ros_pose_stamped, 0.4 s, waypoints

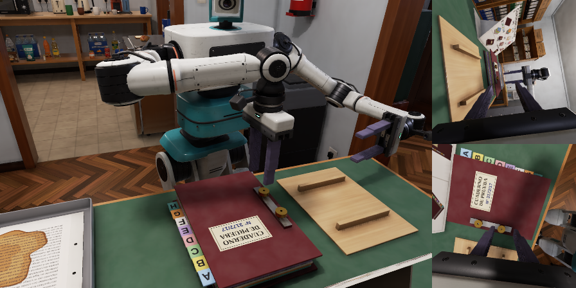R 446 -135 124, 1 0 -100, -99 10 -1, 52. L 495 168 134, 0 -100 -5, -1 -5 100, 64. Base. Camera 907 -564 536, -74 48 -48, 53 85 2
right_pose: {position: {x: 0.4458, y: -0.1354, z: 0.1243}, orientation: {x: -0.670, y: 0.742, z: -0.002, w: 0.003}}
right_gripper: {position: 0.0523}
left_pose: {position: {x: 0.4953, y: 0.1678, z: 0.1337}, orientation: {x: 0.725, y: -0.004, z: 0.001, w: 0.688}}
left_gripper: {position: 0.0636}
base: {forward: 0.0000, left: 0.0000, turn_left: 0.000}

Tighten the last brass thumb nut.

right_pose: {position: {x: 0.4089, y: -0.1729, z: 0.1762}, orientation: {x: -0.672, y: 0.740, z: -0.001, w: -0.001}}
left_pose: {position: {x: 0.4944, y: 0.1677, z: 0.1338}, orientation: {x: 0.725, y: -0.004, z: 0.001, w: 0.688}}
